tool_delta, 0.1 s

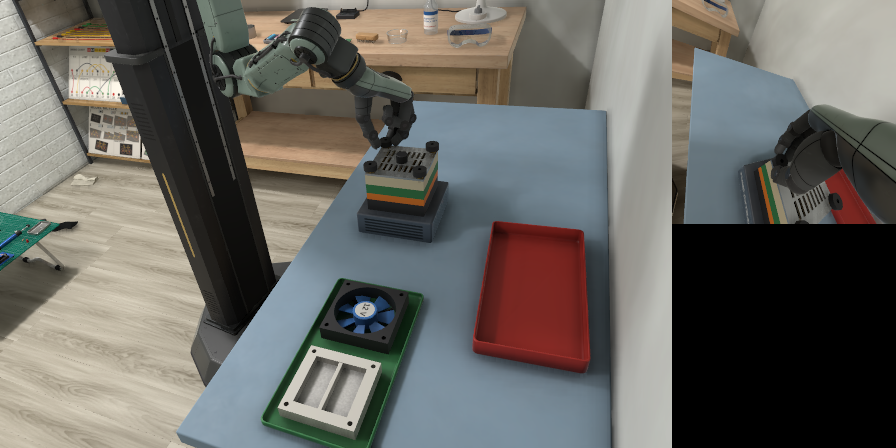R 42 471 902, 0 100 -1, 92 0 40, 18, tips 20 37 148, 31 74 150, 8 74 150, -13 51 68. Camera 623, -7 60 80, 99 12 0

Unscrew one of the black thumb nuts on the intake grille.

R501500500500500526501t499500500i500501500m500501500r500500500
